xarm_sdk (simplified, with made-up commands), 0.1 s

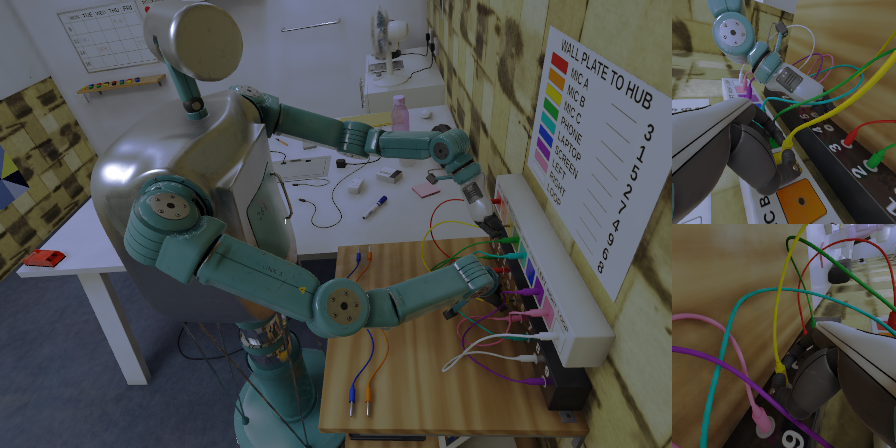R 640 -59 32, 60 -8 -80, -3 99 -12, 2, tips 20 35 107, 19 58 108, 7 45 62. L 641 38 175, 59 9 -80, 2 99 12, 2, tips 19 -35 107, 18 -58 108, 7 -45 63. Base. Camera 409 -686 778, -15 78 -60, 99 8 -15
right.set_servo_cartesian([640.1, -59.3, 32.0, -171.3, 36.1, -173.0])
right.set_gripper_position(16)
right.move_thumb(19.6, 34.7, 107.1)
right.move_index(18.7, 57.6, 108.1)
right.move_middle(6.6, 45.3, 62.4)
left.set_servo_cartesian([640.7, 37.9, 174.8, 171.4, 36.1, 173.8])
left.set_gripper_position(14)
left.move_thumb(19.0, -34.7, 107.1)
left.move_index(18.4, -57.8, 107.6)
left.move_middle(6.6, -44.8, 63.2)
base.move(0.0, 0.0, 0.0)

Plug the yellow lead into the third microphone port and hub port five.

right.set_servo_cartesian([646.5, -59.9, 33.1, -171.3, 36.2, -173.1])
right.set_gripper_position(0)
right.move_thumb(21.5, 58.8, 90.6)
right.move_index(23.3, 36.1, 92.1)
right.move_middle(6.6, 44.6, 62.9)
left.set_servo_cartesian([647.4, 38.7, 175.8, 171.4, 36.2, 173.9])
left.set_gripper_position(0)
left.move_thumb(20.5, -57.9, 91.7)
left.move_index(23.9, -36.1, 91.7)
left.move_middle(6.6, -44.8, 63.1)
base.move(-0.1, -0.2, 0.0)
